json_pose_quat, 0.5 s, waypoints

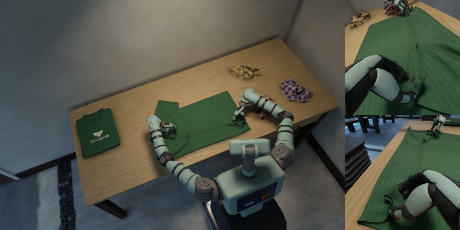R 487 -225 831, -67 0 -74, 17 97 -16, 36, tips 13 14 104, 18 64 105, 3 63 105. L 599 255 830, -42 0 -91, -24 97 11, 37, tips 12 -15 105, 18 -64 106, 4 -64 105. Base. Camera -166 392 2394, 50 -11 -86, -36 -93 -9
{"right": {"position": [0.487, -0.225, 0.831], "rotation": [0.357, -0.110, -0.927, 0.042], "gripper": 0.036, "thumb": [0.013, 0.014, 0.104], "index": [0.018, 0.064, 0.105], "middle": [0.003, 0.063, 0.105]}, "left": {"position": [0.599, 0.255, 0.830], "rotation": [0.216, 0.129, -0.968, -0.028], "gripper": 0.037, "thumb": [0.012, -0.015, 0.105], "index": [0.018, -0.064, 0.106], "middle": [0.004, -0.064, 0.105]}, "base": [0.000, 0.000, 0.000]}

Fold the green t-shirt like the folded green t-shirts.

{"right": {"position": [0.518, -0.231, 0.848], "rotation": [0.249, -0.138, -0.958, 0.035], "gripper": 0.037, "thumb": [0.013, 0.015, 0.104], "middle": [0.003, 0.064, 0.105]}, "left": {"position": [0.626, 0.255, 0.847], "rotation": [0.126, 0.156, -0.980, -0.020], "thumb": [0.013, -0.015, 0.105], "index": [0.017, -0.065, 0.105]}}
